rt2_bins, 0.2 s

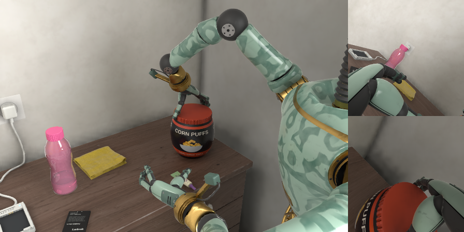R 331 -374 139, 8 4 -100, -79 -60 -9, 81, tips 3 -19 97, 18 110 89, 0 109 93. L 388 -71 140, -4 -100 -9, -100 4 0, 81, tips 13 11 103, 17 -87 105, 3 -90 105. Camera 363 538 599, 1 -89 -46, -100 -1 0

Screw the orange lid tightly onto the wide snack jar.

0 148 133 128 129 128 151 0 128 128 128 128 128 128 128 128 128 128 128 128 128 128 128 0 128 128 128 128 128 128 128 128 128
